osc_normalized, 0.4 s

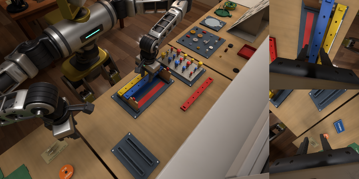R 339 -300 1023, 0 0 -100, 90 -44 0, 40. L 330 104 915, 1 -2 -100, -100 5 -1, 40. Base. Camera 618 -288 1527, -38 40 -83, 74 67 -2

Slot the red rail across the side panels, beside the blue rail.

[0.000, 0.000, 0.000, 0.000, 0.000, 0.000, 0.28, 0.426, 0.301, -0.008, 0.010, 0.004, -0.002, 0.17, 0.000, 0.000, 0.000]
